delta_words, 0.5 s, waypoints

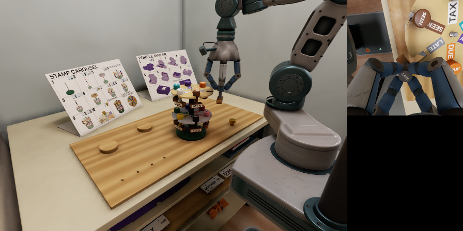R 173 218 706, 0 100 1, 23 -1 97, 20, tips 0 -19 157, 20 0 157, 0 20 157, -19 0 157. Base. Camera 452, -1 43 90, 100 2 0

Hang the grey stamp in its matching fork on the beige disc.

R left 10 down 4 near 1 tipnear 1 cw 1 close 15t500512494i484500492m500481491r517500491 B500500500
